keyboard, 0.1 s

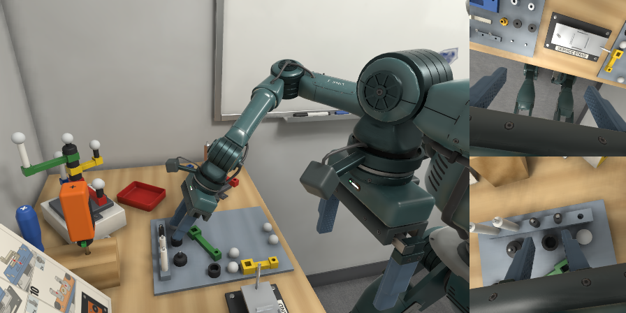R -108 500 573, -50 86 -15, -29 -1 96, 38. L 155 283 285, 0 100 0, -29 0 96, 110. Base. Camera 555, 2 47 88, 100 -5 0

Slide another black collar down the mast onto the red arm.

R> a1 f7
